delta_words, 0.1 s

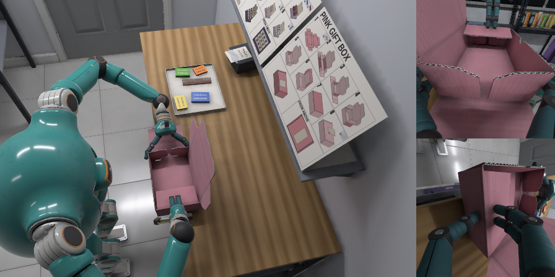R -40 1227 431, -13 77 63, -15 -64 75, 23, tips 0 -19 146, 12 20 147, -12 21 147. L -76 1259 660, 20 29 -94, -98 -2 -21, 126, tips 0 94 133, 12 -95 133, -12 -91 136. Base. Camera 2120, 6 86 51, 100 -7 0

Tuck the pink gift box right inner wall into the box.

R left 1 down 4 away 4 tipnear 13 tipright 2 close 5t500500499i500494499m500495499 L right 1 tipaway 0t500499501i500501500m500502501 B500500500
